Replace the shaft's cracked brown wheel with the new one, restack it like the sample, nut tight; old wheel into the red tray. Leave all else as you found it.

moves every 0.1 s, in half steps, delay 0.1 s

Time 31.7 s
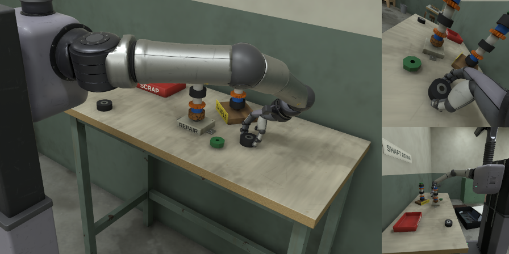C529 R548644499468594487461500592043t512511604i520567605m505566605r491537547e527568439

hold
Rt501509500i500495500m500497500
R498498499t500503500i500498500m500499500
Rt500499500i500501500m500501500
R497494501t500498500i500502500m500502500
R492468506t500497500i500503500m500503500
R481434513t500496500i500504500m500504500e498470474
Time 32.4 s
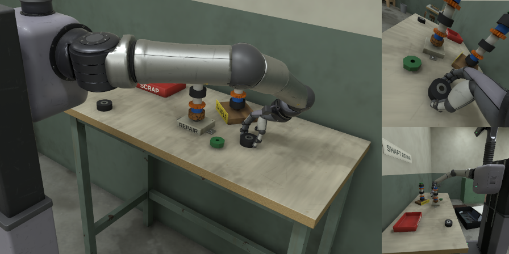C529 R548644499469594487461500592047t512509604i520568605m505568605r491537547e527568439

R461406530t500494500i500506500m500507500r500499504e497460470
R440394544t501496500r500497505
R423392558r500498505
R418392562r500499504
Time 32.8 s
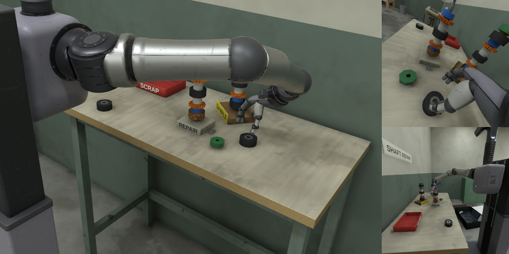C529 R543632503469594487461500592058t512503604i520574605m505574605r491535550e527562435

R415390566i500501500r500500504
R415390566
R413390565
R414396561
